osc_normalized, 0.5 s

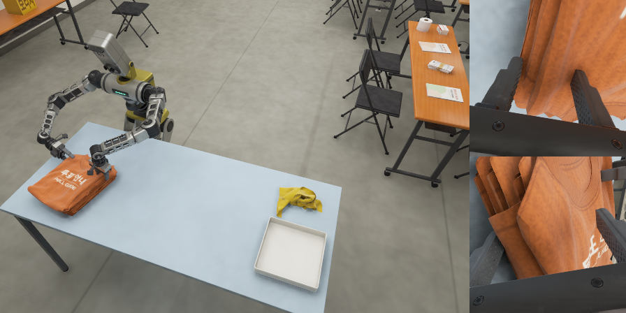R 513 -112 65, 8 88 -47, 4 47 88, 97. L 539 133 76, -1 -20 -98, -9 -98 20, 53. Base. Camera 1307 1250 1430, -64 -27 -72, -40 92 1

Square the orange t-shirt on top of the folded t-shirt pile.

[-0.005, -0.019, 0.030, -0.004, -0.002, -0.001, -0.66, -0.001, -0.013, -0.002, -0.006, -0.002, -0.001, 0.13, 0.000, 0.000, 0.000]
